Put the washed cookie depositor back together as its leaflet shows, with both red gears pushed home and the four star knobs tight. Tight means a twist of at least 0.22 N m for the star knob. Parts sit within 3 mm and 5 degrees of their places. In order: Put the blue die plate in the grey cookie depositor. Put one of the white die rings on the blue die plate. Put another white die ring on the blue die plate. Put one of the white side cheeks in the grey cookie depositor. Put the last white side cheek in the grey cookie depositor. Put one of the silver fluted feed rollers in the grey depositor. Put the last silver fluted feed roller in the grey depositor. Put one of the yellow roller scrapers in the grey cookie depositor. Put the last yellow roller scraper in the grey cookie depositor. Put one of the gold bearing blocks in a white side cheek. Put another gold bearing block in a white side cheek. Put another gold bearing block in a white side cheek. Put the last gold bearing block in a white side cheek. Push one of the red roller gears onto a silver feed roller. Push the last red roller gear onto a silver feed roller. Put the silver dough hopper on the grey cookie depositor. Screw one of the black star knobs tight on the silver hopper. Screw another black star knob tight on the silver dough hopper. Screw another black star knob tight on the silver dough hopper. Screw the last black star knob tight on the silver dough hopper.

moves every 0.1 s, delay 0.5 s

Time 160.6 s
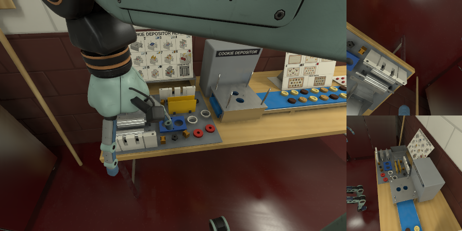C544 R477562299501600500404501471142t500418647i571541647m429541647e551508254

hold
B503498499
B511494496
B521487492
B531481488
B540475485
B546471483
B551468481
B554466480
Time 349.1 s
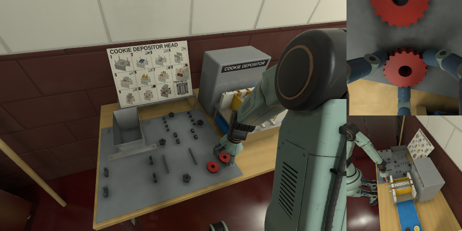C544 R561658339500600499496501600049t500468647i529517647m472516647e550523293

Rt500531484i462476474
hold
R500498500
R500486500
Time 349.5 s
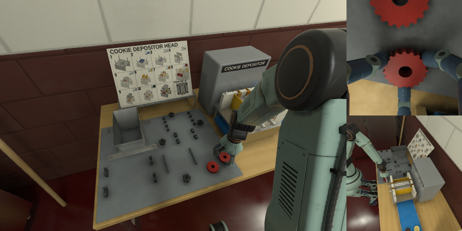C544 R561659339500600499496501600045t500471646i527517646m474515646e550523293

R500474500501501500500
R502472500504506502500
R505477500506512506500
R516481500506519513500
R526483499505523519500
R533484500504525521500
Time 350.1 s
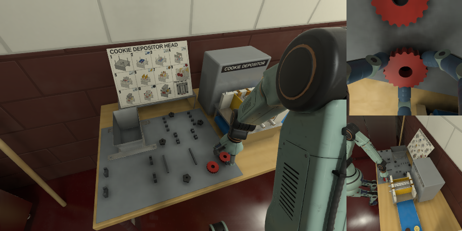C544 R561656339500600499496501600045t500471646i527516646m474516646e550522291

R536486501503526522500
R535487501503526521500
R535488502503527521500
R534490502503527521500
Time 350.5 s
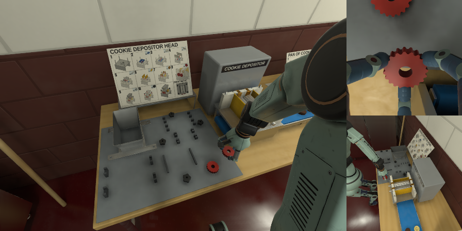C544 R563646340491599507514494599045t500471646i527516646m474516646e552517282

R533491502504527521500
R531492502505527521500
R530492503506527521500
R528493504508526521500
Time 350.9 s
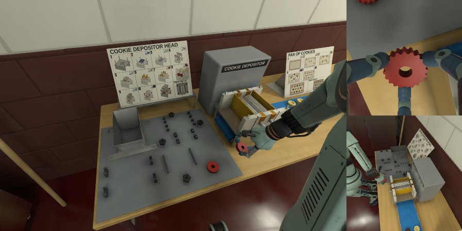C544 R577639340465591521552500586045t500471646i527516646m474516646e561517282

R527494505509525522500
R526495506511524522500
R525495507512523523500
R523495509513521523500
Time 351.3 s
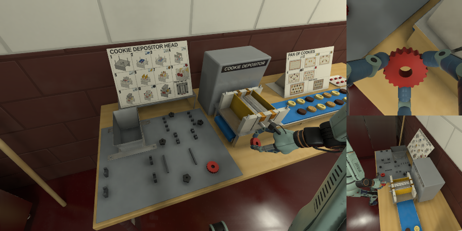C544 R591634342451575544579517558045t500471646i527516646m474516646e574521283

R522496510514520523500
R520497511515518523500
R515498511514514522500
R510499510512510519500
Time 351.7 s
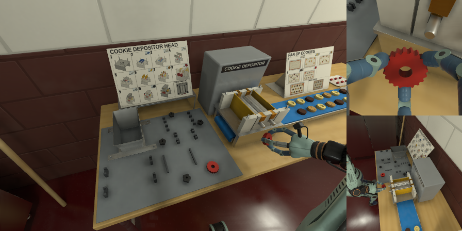C544 R603630345452552571587540530045t500471646i527516646m474516646e587526284

R505500509510506516500
R500500512506503510500
R496500513
R496500509
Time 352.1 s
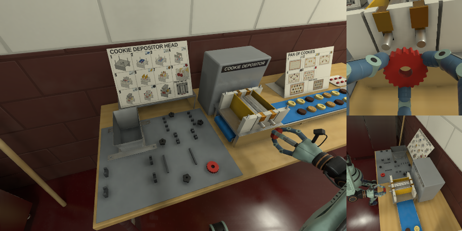C544 R613627350464520591575564516045t500471646i527516646m474516646e600536287

hold
hold
hold
hold
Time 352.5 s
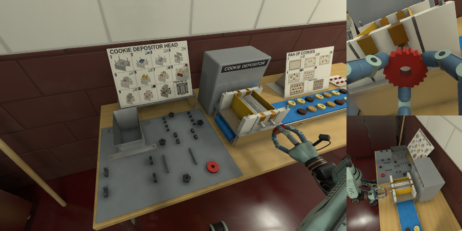C544 R616626355471500596560578518045t500471646i527516646m474516646e605544292

R500501501500501500500
R500501502
R499501503
R499500503
R499500503
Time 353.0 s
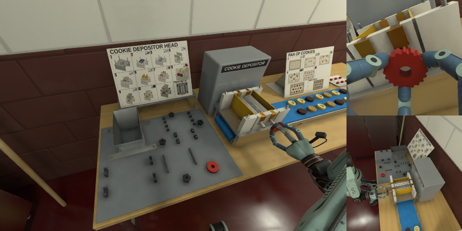C544 R616626357472499596560578518045t500471646i527516646m474516646e604545293

R499499503
R499500503
R499500504
R499500504
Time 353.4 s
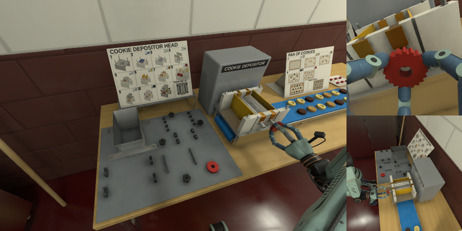C544 R615627358472499596560578518045t500471646i527516646m474516646e604545294

R499500503
hold
hold
hold
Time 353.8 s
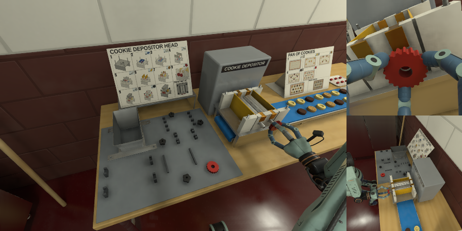C544 R615627359472499596560578518045t500471646i527516646m474516646e603545295

R499500503
R498500507
R498500508
R498500507
R498500506
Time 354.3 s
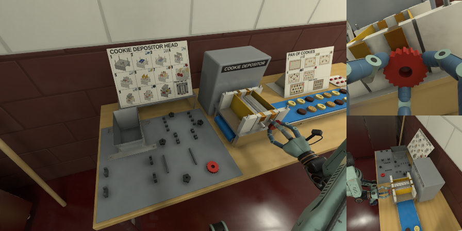C544 R615627360472499596560578518045t500471646i527516646m474516646e603545295

R499500504
hold
hold
R500500500t500524490i469481483m529482484
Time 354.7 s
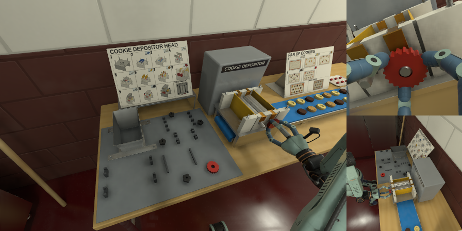C544 R614626363472499596560578518045t500471646i527516646m474516646e602545296

Rt500508497i488493496m511493496
Rt500499500i501500500m499500500
Rt500497500i503501500m498502500
Rt500496500i504502500m496503500
Rt500492500i506504500m493504500
Rt500492500i505503500
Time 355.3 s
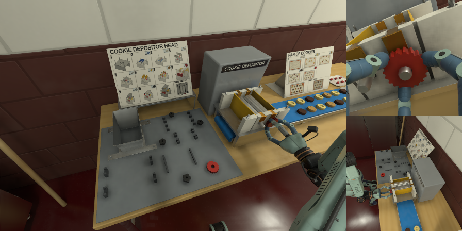C544 R614626365472499596560578518045t500471646i527516646m474515646e601545297

Rt500495500m496502500
R500500498i501500500
R503500488
R506500478499499498500
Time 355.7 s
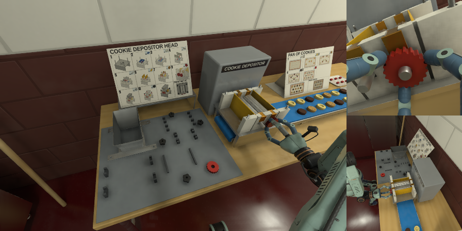C544 R614626365472499596560578518053t500466646i531518646m470518646e601545297

R501499477496496490500
R492499481493493481500
R483499482491488475500
R479499481489483473500
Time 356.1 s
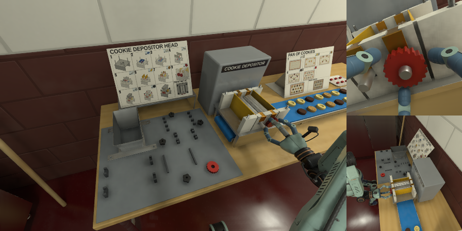C544 R614626364472499596560578518064t500460646i535520646m465520646e601545297

R476500480489480473500
R474501481490477474500
R474501483492476475500
R473501484493474476500
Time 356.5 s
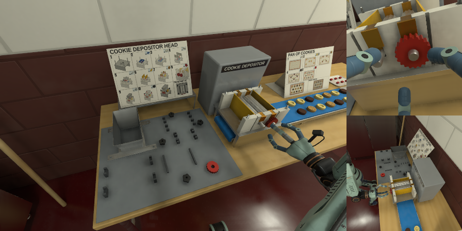C544 R612627354467512593573566518064t500460646i535520646m465520646e601540291

R472502486494473477500
R473503488495473477500
R472504489497472478500
R471504489498471479500
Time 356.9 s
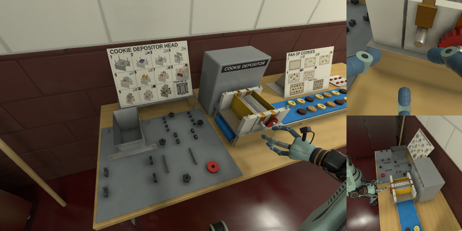C544 R601628345451541577586537535064t500460646i535520646m465520646e591528284

R471505489499471480500
R470505490500470480500
R470506492501471482500
R470507492501471482500
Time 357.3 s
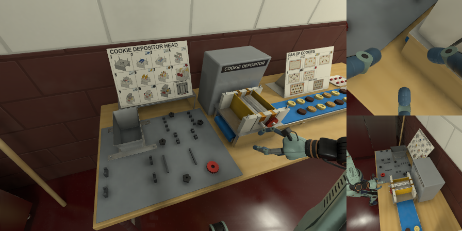C544 R589630338444565552575512565064t500460646i535520646m465520646e578521281

R469508492502470482500
R468508493504470482500
R467510494504471482500
R466511495504471481500
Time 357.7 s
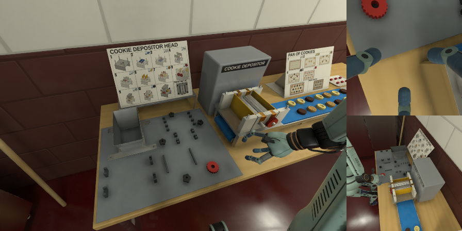C544 R576632333449581528540494591064t500460646i535520646m465520646e566517279

R466513495504472481500
R466515495503472481500
R471515497501474483500
R477514498498477486500
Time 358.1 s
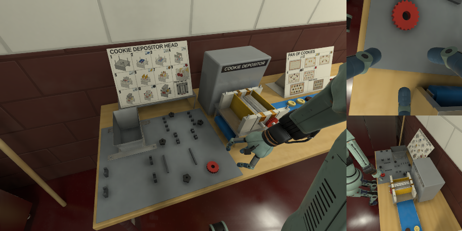C544 R563637329464593512493484599064t500460646i535520646m465520646e555514274

R487514498496481491500
R495514499495485495500
R499515499496492498500
R500514500
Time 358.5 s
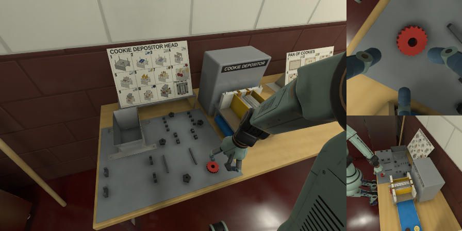C544 R549643327488599506449488585064t500460646i535520646m465520646e547512270

R501509500500500500500
hold
hold
R500500500
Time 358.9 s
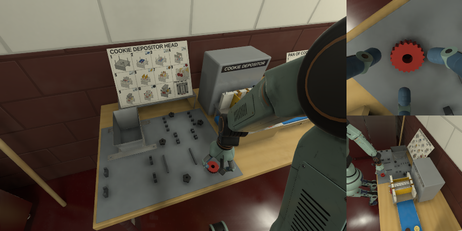C544 R545649326500600499427500569064t500460646i535520646m465520646e545514276

Rt500497500i503502500m497501500
R499502502
R498503503i502501500
R497504504500499500500
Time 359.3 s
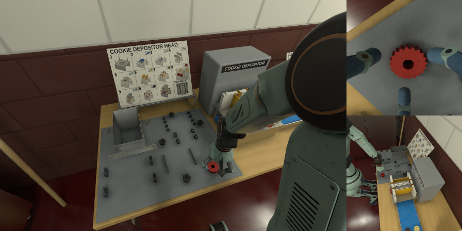C544 R545652326500600499427501568064t500460646i535520646m465520646e544516280

R497505504
R499508502
R500511501
R500510500
R500508500
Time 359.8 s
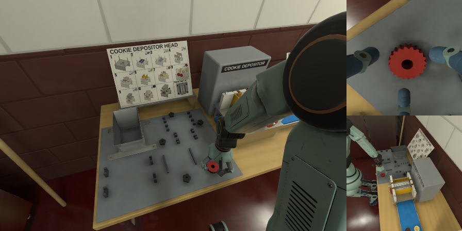C544 R545653327500600499427501568069t500458646i537521646m463521646e544517281

R500504500501500500500
hold
hold
R500500500t500504500i496498500m504498500
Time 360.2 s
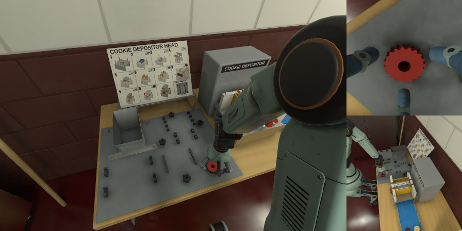C544 R544657328500600499427501568069t500457646i537521646m463521646e544518285

hold
Rt500504500i496498500
Rt500504500i496498500m504498500
Rt500504500i496498500m504498500
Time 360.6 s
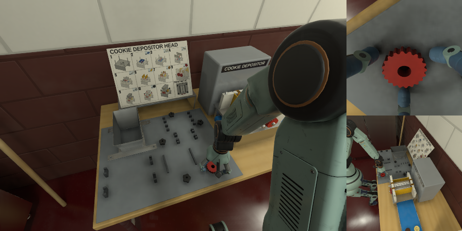C544 R544659328500600500427500568069t500457646i537521646m463521646e544519287

Rt500504500i496498500
Rt500504500i496497500m503498500
Rt500504500i496497500m503498500
Rt500504500i496498500m503498500
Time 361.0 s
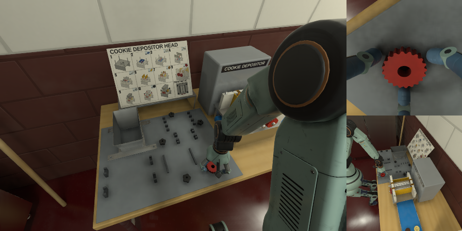C544 R544659328500600500427500568061t500461646i533519646m466519646e544519287

Rt500499500i501500500m503498500
Rt500500501i499499500m500500501
Rt500512496i484490493m515491494
Rt500525490i469482484m529483485
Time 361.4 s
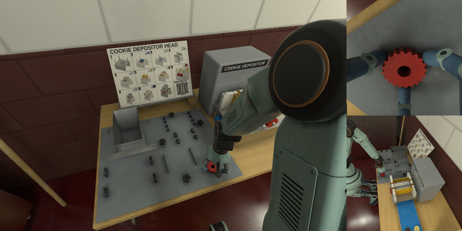C544 R544659328500600500427500568052t500466646i529517647m470517646e544519287

Rt500533483i461478473m538478474
Rt500532484i462478474m537479475
Ri462478475m537479476
Rt500530485i463478475
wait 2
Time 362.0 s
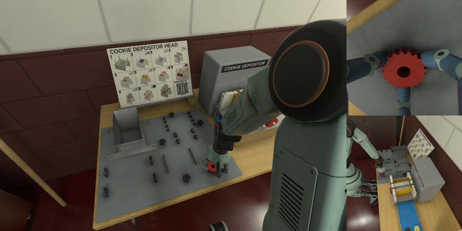C544 R544659328500600500427500568045t500469646i526515646m473515646e544519287

R500486500
R500473500500501500500
R502472499503506502500
R506477500505511505500
R518479502504518511500
R529480504503523517500
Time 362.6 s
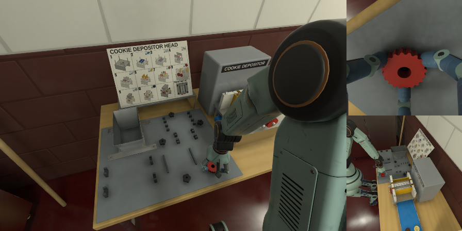C544 R544658328500600499427501568045t500470645i526515646m473515645e544519286

R535482505502525520500
R537483506502526520500
R537485507503527520500
R536487507504527520500
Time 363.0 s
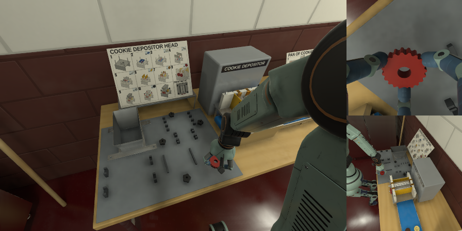C544 R546647328495600505435493576045t500470645i526515646m473515645e545514275

R534490506505526519500
R532491507506526519500
R530492507508526519500
R529493507509525519500
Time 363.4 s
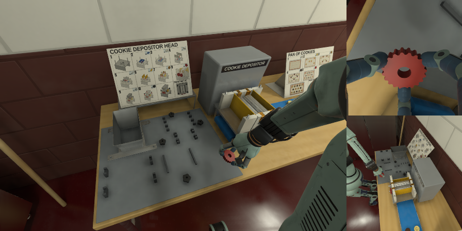C544 R560638331469594516474476593045t500470645i526515646m473515645e551513272

R528494507510524520500
R528494508511524521500
R527495509512523522500
R526496510513521522500
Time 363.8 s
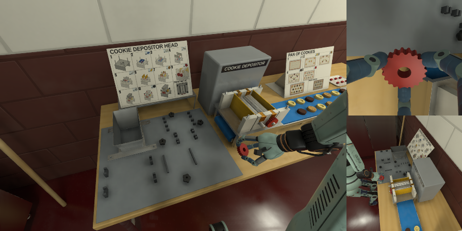C544 R574633335454580539521467592045t500470645i526515646m473515645e560514276

R526497511515520523500
R526498512516519523500
R523499512515517522500
R519500512514514521500
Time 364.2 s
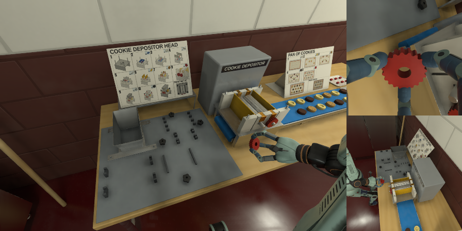C544 R586629339452557567562468572045t500470645i526515646m473515645e573519279

R513501510513509519500
R507501509510506515500
R501500512505503509500
R496500513
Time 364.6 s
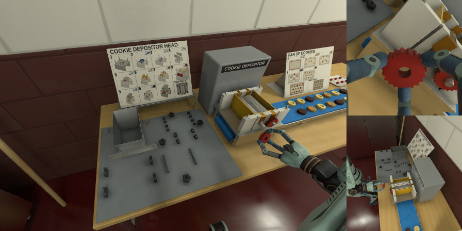C544 R598627345461525589588482544045t500470645i526515646m473515645e590528285

R496500508
R499500503
hold
hold
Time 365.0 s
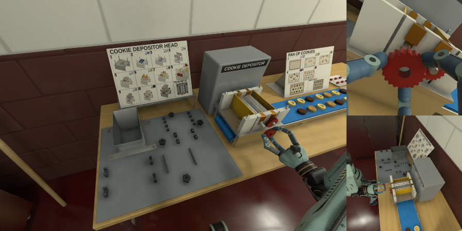C544 R604627349470501595595499530045t500470645i526515646m473515645e601541292

R499500502501501500500
R499501504
R499501504
R499500504
R499500503
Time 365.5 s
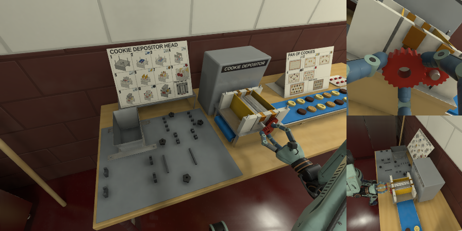C544 R603626353470500595595500530045t500470645i526515646m473515645e600542294

R499500503
R499500503
R499500503
R499500504
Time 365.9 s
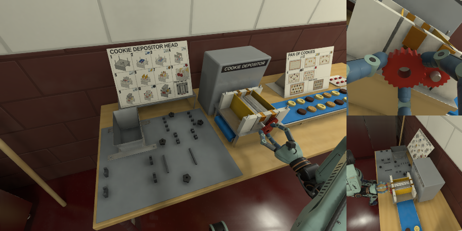C544 R603627354471499596596500529045t500470645i526515646m473515645e600543295

R499499505
hold
hold
hold
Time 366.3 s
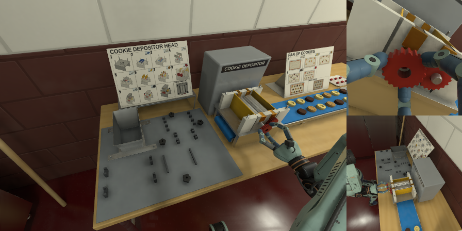C544 R602627355471499596596500529045t500470645i526515646m473515645e599543296

R499500503
R498500507
R497500508
R497500507
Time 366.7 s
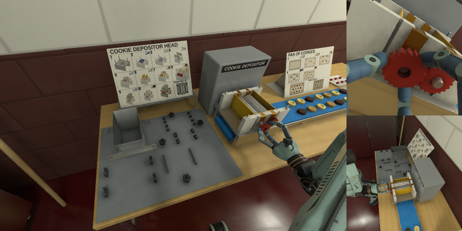C544 R602626357471499596596500529045t500470645i526515646m473515645e598543297

R499500505
R499500504
hold
hold
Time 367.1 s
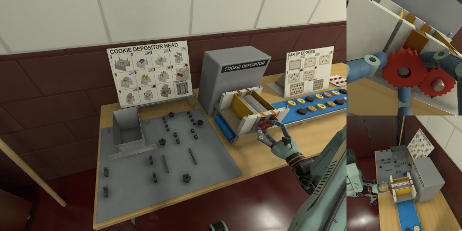C544 R601626359471499596596500529045t500470645i526515646m473515645e597543297

hold
Rt500516495i479488491m521488491
Rt500500501i499500500m501500500
Rt500498500i502501500m498501500
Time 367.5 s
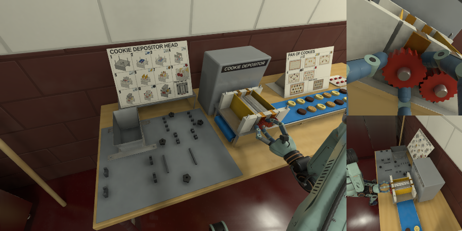C544 R600626361471499596596500529045t500470645i526515646m473515645e596543298

Rt500496500i503502500m497502500
Rt500494499i506503500m495503500
Rt500492500i507504500m494504500
Rt500495500i505502500m495503500
Rt500498501
R501500497m499500501
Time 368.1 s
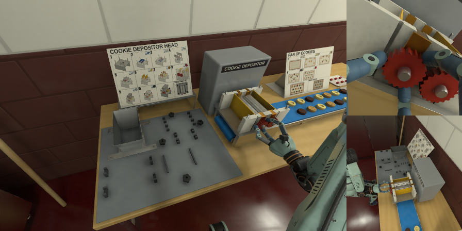C544 R600626361471499596596500529050t500467646i528517646m471517646e596543299

R503500492
R504500487
R505501485
R503501489
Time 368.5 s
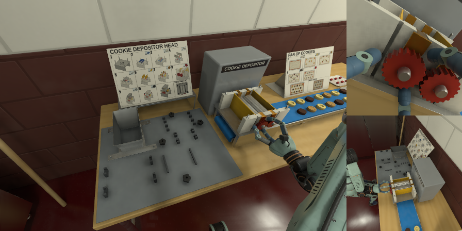C544 R600626361471499596596500529064t500460646i534520646m466520646e596543299

R502500495
hold
hold
R487493494496498496500t500494500i505503501m495503500
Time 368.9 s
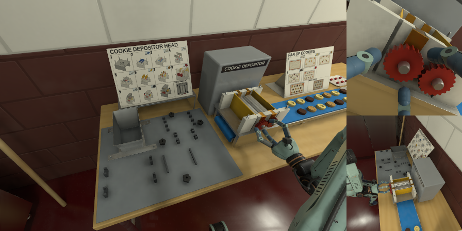C544 R602626357471499596596500529064t500460647i535520646m465520647e598542297

R473486489491496491500t500482500i515509501m485509500
R460481487485491487500t500471500i525515500m475514500
R452480489480485485500t500465500i531518500m469518500
R446482494479480484500t500465494i533519492m467519492
